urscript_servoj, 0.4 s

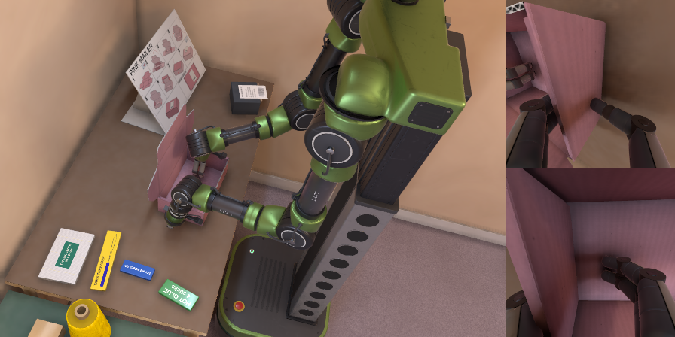R joints -27 3 74 -36 -98 -60, 417 -127 17, 1 -3 -100, 3 100 -3, 48, tips 0 -42 145, 12 24 144, -12 22 144. L joints -13 -6 87 -12 -70 -79, 442 91 36, 14 -52 -84, 19 85 -50, 17, tips 0 8 138, 12 -27 148, -12 -26 147. Torso joints 763. Base. Camera 213 877 1372, 1 -62 -79, -97 -20 14
servoj([-0.4652, 0.0519, 1.2871, -0.6325, -1.7025, -1.0432]) # right
rq_move(158) # right
set_thumb([0.000, -0.042, 0.145]) # right
set_index([0.012, 0.024, 0.144]) # right
set_middle([-0.012, 0.022, 0.144]) # right
servoj([-0.2219, -0.1115, 1.5245, -0.2041, -1.2222, -1.3708]) # left
rq_move(221) # left
set_thumb([0.000, 0.008, 0.138]) # left
set_index([0.012, -0.027, 0.148]) # left
set_middle([-0.012, -0.026, 0.147]) # left
set_torso([0.763])
set_base([0.000, 0.000, 0.0000])

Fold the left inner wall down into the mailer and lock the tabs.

servoj([-0.4731, 0.0588, 1.2574, -0.6320, -1.6952, -1.0306]) # right
rq_move(143) # right
set_thumb([0.000, -0.040, 0.145]) # right
set_index([0.012, 0.033, 0.147]) # right
set_middle([-0.012, 0.031, 0.147]) # right
servoj([-0.2313, -0.0892, 1.4382, -0.2224, -1.1767, -1.3468]) # left
rq_move(249) # left
set_thumb([0.000, 0.004, 0.138]) # left
set_index([0.012, -0.002, 0.140]) # left
set_middle([-0.012, -0.001, 0.140]) # left
set_torso([0.760])
set_base([0.000, 0.000, -0.0005])
